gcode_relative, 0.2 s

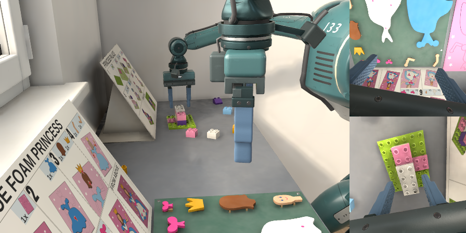R 530 -402 67, 0 0 -100, 96 28 0, 52. L 287 383 269, 0 0 -100, 0 100 0, 110. Base. Camera 281 865 461, 20 -93 -32, -98 -19 -4

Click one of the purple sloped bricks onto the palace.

T1 G91 G1 X-7.1 Y-14.0 Z19.2 A0.0 B0.1 C1.0 S51.8
